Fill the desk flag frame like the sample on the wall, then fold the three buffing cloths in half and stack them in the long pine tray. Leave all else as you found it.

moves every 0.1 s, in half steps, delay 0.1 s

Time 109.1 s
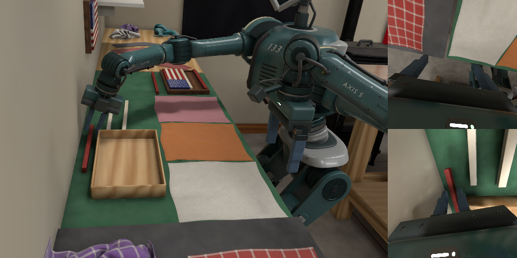C526 R433629506466594495593535515022e494579571 L554593422500600500484500599110e619571405

R496510500
R496508500
R497506501
hold
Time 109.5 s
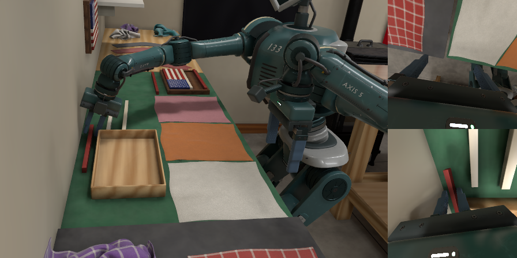C526 R433632506466594495593535515022e494580570 L554593422500600500484500599110e619571405

hold
R500500500500500500493
hold
hold
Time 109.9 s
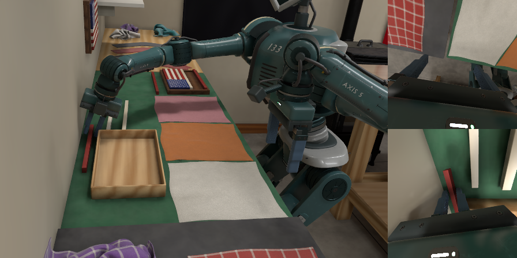C526 R432632506466594495593535515016e494580570 L554593422500600500484500599110e619571405

R500500500500500500494
hold
R500502500500500500496
hold
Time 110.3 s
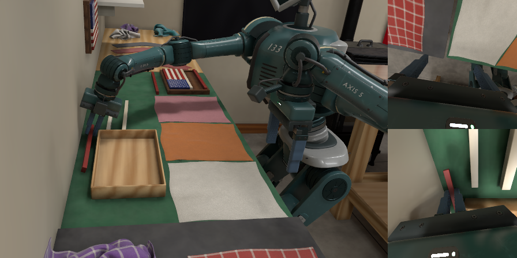C526 R433632506466594495593535515011e494580570 L554593422500600500484500599110e619571405

R500502500500500500496
R500502500500500500504
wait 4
R500494500
R502484501
R503466499
R504450500
